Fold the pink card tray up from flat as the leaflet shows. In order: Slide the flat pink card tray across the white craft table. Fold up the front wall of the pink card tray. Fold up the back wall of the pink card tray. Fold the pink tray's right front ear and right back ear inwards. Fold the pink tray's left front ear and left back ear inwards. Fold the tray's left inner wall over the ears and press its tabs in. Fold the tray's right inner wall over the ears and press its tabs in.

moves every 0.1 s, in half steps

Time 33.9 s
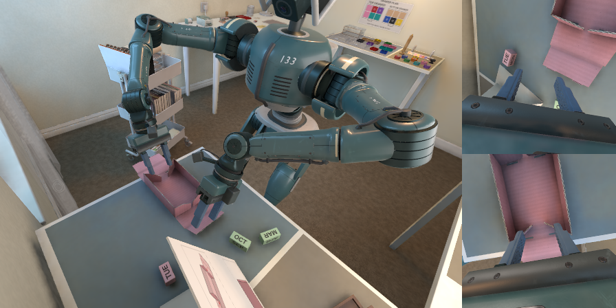C542 R456637379528591470429498429053e435561465 L496632327467586462558550565058e579555328

L530556465
L503558489
L477530511
L465502521
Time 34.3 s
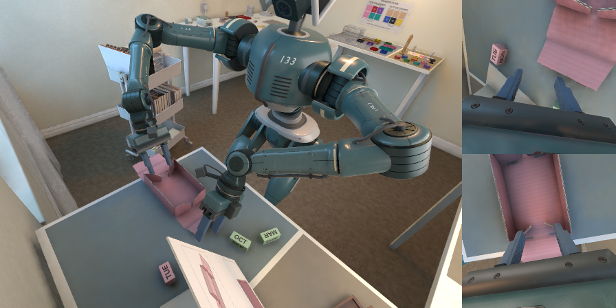C542 R456637379528591470429498429053e435561465 L495640325467587463558550564058e580561327

L462510521
L462532518
L463530525
L469512528
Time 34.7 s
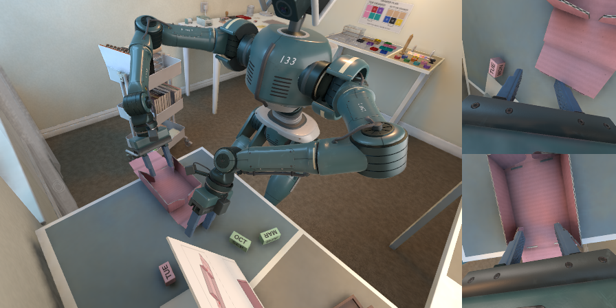C542 R457640380528592472430500429054e435562465 L489643329468587462558550564058e572562329

L482500516
L487492507
L496480501e501484501
L497470503
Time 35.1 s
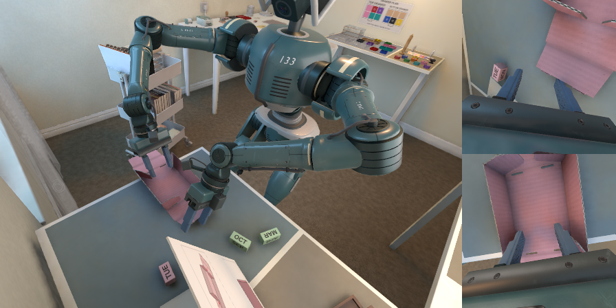C542 R457640380528592472430500429054e435562464 L487640331467587463558550564058e569561329

L493466507
L487466513
L480468520
L477472525
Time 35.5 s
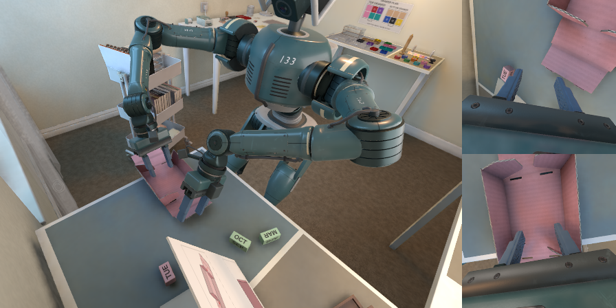C542 R457640380528592472430500429054e435562464 L484633334467587463558550565058e568557330

L477472528
L479472530
L482476530
L483480531
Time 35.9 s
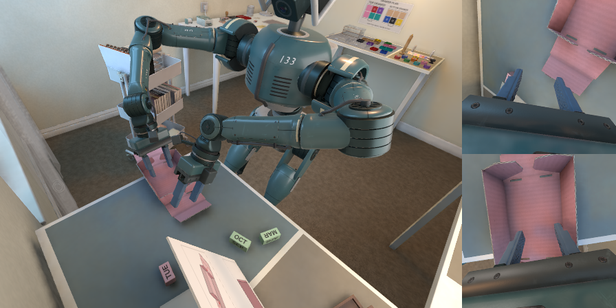C542 R457640380528592472430500429054e435562464 L479627341467587463558550565058e563555333

L486490534
L486502534
L489514531
L493520527e476504510
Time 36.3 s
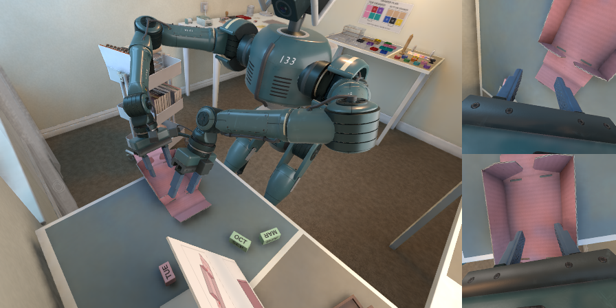C542 R457640380528592472430500429054e435562464 L477628348467587463557550565058e558555335

L497526523e482506507
L499528518
L501530513
L503528508
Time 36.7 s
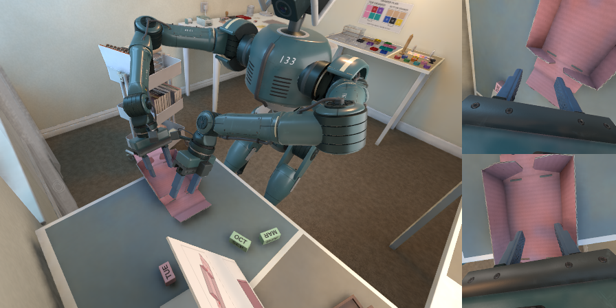C542 R457640380528592472430500429054e435562464 L476633351467587463558550565058e554557336

L504526501
L507524496
L506516494
hold
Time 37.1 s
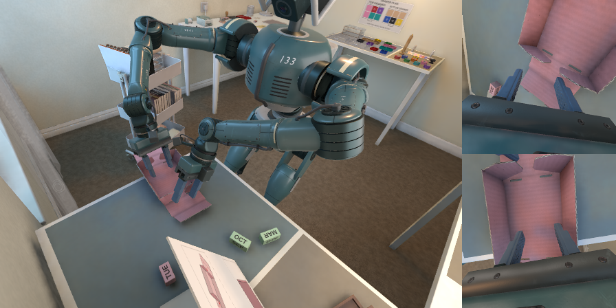C542 R457640379528592472430500429054e435562464 L478638351467587463558550565058e554560335

hold
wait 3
L500498500
hold
L501498501
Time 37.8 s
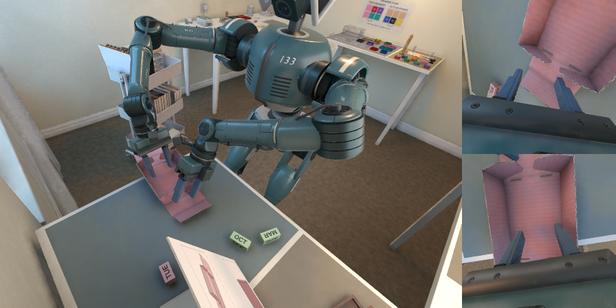C542 R457640380528592472430500429054e435562464 L478638351467587463558550565058e554559335

hold
L500500500
R500502500 L500500497
R503508497489504503500 L506496489500502500500
R504512496479508504500 L513492476500504500500
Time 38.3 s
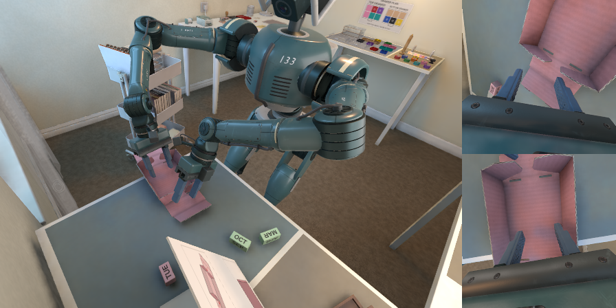C542 R457641379527591469429497430054e435562465 L478637350466587463558550564058e555559335

R506512497475510506500 L516490470500506500500
R507512496473510507500 L516490470500506500500
R507514496473510507500 L516490470500506500500
R510512493476510504500e497502511 L516490470500506500500
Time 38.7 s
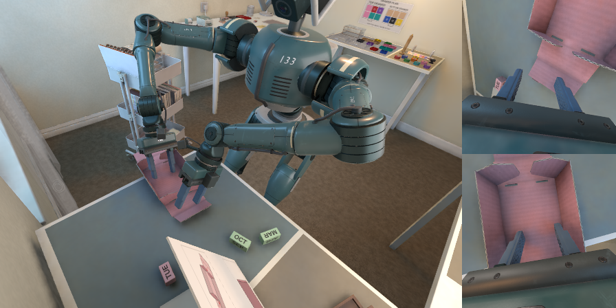C542 R458644378520585450424481437054e434562470 L482635343465587464561550562058e562558332

R524506479486506503500e501508490 L516490470500506500500
R541508465496502501500 L514490472500508500500e530492493
R551510455 L514492469500508500500e533488493
R549510456 L513490470500506500500
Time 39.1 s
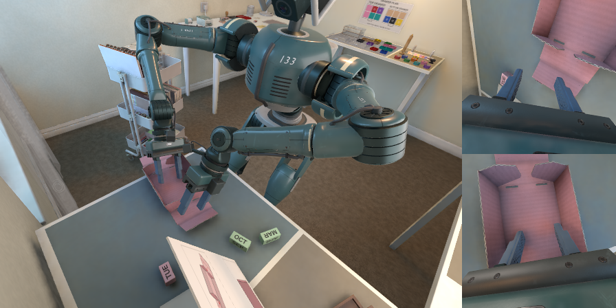C542 R466644372518581444423476441053e435562464 L485633337463586466564550558058e569556330

R531510472 L508496483
R511510489 L503498494
hold
hold
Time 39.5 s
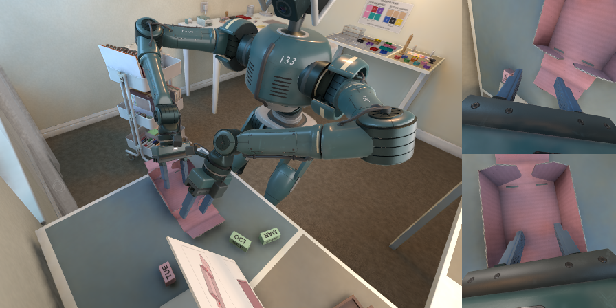C542 R470644368518581444423476441053e437563460 L486632335463587467565550557058e572556330

R497488506508504492513 L514496469500504500500
R494466511518508482540 L528494441500508500500
R489444523524506479540 L537498435
R480438540530502482534 L534508449
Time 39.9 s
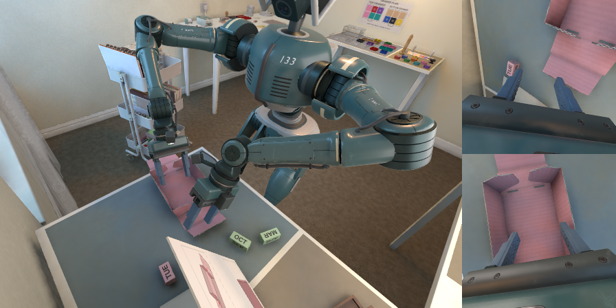C542 R469639370523584450419488442073e436561463 L490632327462587468567550555058e580556328

R466454557530500496500 L524522465
R459480564525500508500 L513536479
R466510548516500510500 L503544492
R480528525507500504485 L497544500e484516499
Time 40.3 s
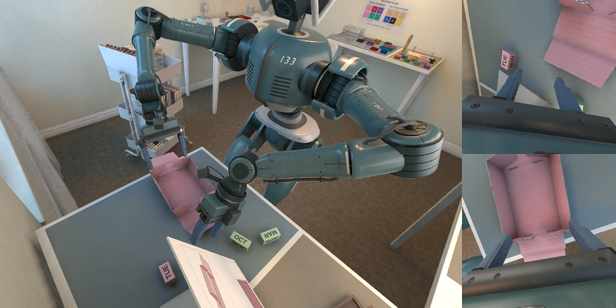C542 R462632382523592467419500442103e435557470 L495638320462587468567550555058e583560327

R494532508 L496530501
R500524500500500500472
R501520499
R503524500500500500478
